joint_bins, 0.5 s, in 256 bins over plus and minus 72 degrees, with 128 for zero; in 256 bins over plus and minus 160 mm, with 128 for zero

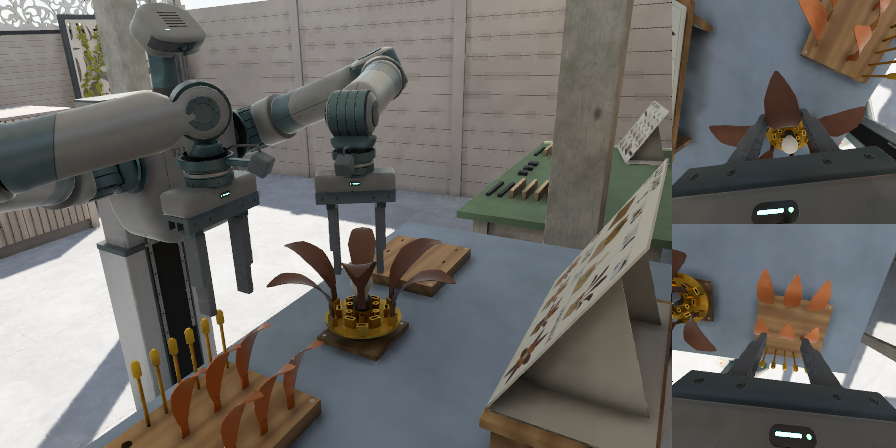R joints 110 58 -93 112 -75 99 -126, 535 -335 246, 0 0 -100, 0 -100 0, 62. L joints 110 2 -103 79 -69 81 14, 609 -98 209, 1 -2 -100, -86 -50 0, 61. Torso joints 665. Base. Camera 1031 -770 578, -53 77 -34, 83 55 -5

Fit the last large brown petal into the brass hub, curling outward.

128 128 128 128 128 128 128 124 127 128 128 128 127 127 128 102 128 128 128 128
